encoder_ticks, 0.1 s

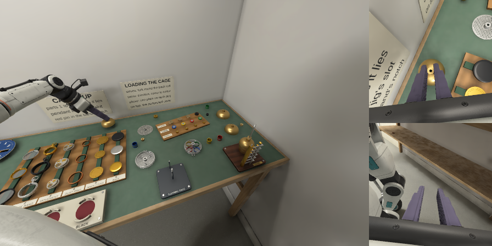R joints -12 59 -43 95 -44 41 -125, 244 -160 702, 13 88 -46, 99 -14 0, 30. L joints 78 73 -84 46 113 -65 127, 530 644 924, 44 -16 -88, -34 -94 0, 15. Torso joints 382. Base. Camera 150 32 1362, 72 28 -64, 36 -93 0
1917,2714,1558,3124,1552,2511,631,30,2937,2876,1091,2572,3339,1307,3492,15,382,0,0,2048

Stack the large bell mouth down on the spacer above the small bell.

1914,2714,1562,3126,1550,2512,634,30,3059,2905,1049,2646,3294,1248,3551,0,382,0,0,2048
